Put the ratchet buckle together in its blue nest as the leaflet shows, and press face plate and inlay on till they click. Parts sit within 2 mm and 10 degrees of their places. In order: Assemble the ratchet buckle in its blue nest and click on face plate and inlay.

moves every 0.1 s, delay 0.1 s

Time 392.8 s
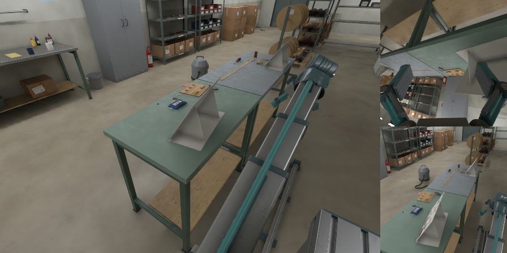C536 R600601434494582557410520461096e589565384

hold
R500498500
R500494500e500494500
R500488500e500488500
R500481500e500481500
R500475500e500475500
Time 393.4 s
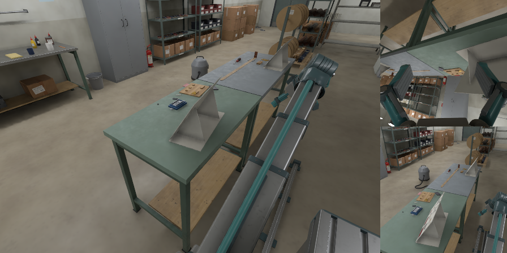C536 R600600434494582557410520461096e589565384

R500469500e500469500
R500465500e500465500
R500465500e501466500
R500468500e500468500
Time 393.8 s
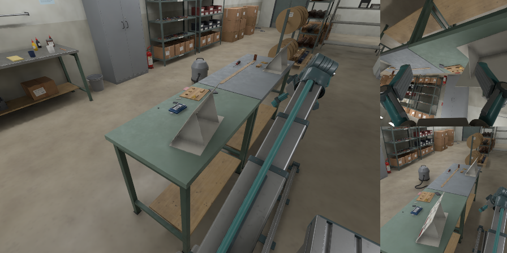C536 R600600434494582557410520461096e589564384

R500471500e500471500
R500472500e500472500
R500473500e500473500
R500473500e500473500
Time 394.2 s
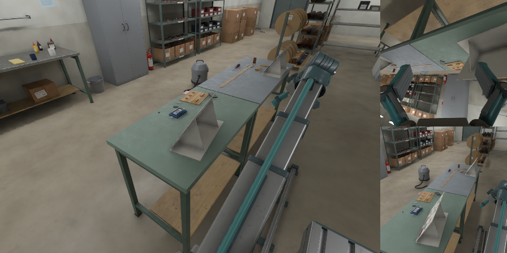C536 R600599434494582557410520461096e589563384

R500474500e500474500
R500473500e500473500
R500473500e500473500
R500473500e500473500
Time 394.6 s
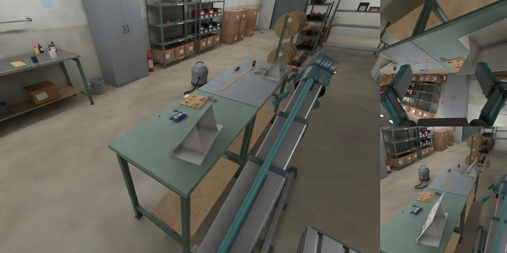C536 R600599434494582557410520461096e589563384

R500473500e500473500
R500473500e500473500
R500472500e500472500
R500472500e500472500
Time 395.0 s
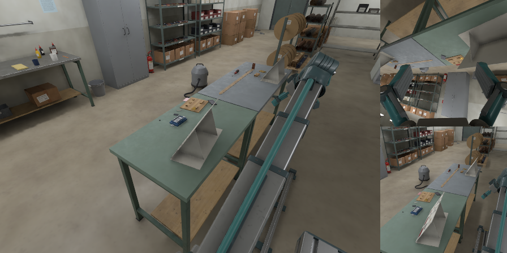C536 R600599434494582557410520461096e589563384

R500474500e500473500
R500478500e500477500
R500484500
hold
